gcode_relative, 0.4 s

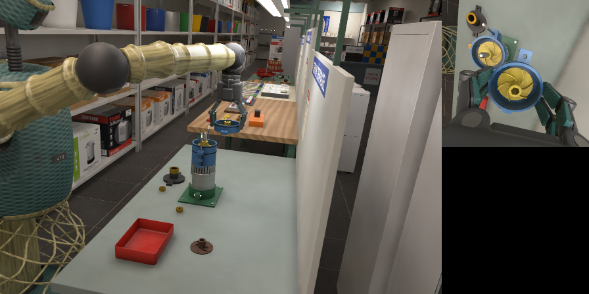R 704 260 1047, 1 0 -100, 99 14 1, 89. Base. Camera 1057 -873 1359, -30 90 -32, 94 33 7

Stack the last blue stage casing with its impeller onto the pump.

G91 G1 X-75.7 Y15.6 Z11.3 A0.0 B0.3 C0.0 S75.3
